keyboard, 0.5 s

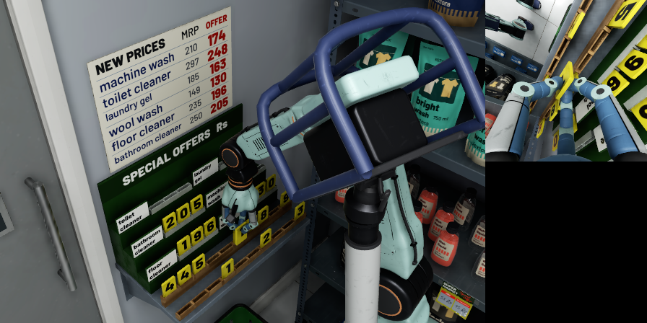R -6 964 922, 0 100 0, -72 0 70, 2, tips 0 -13 146, 5 4 146, -6 4 146. Base. Camera 1954, 0 63 78, 100 0 0

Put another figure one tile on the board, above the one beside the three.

> d3 r40 w100 x1 index -1 0 0
